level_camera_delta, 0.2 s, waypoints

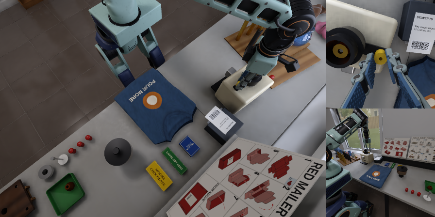R 287 555 320, 0 100 -1, -39 -1 -92, 22. Base. Camera 759, -4 93 36, 100 4 0

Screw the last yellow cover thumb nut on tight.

R500505500500500500488 B500500500
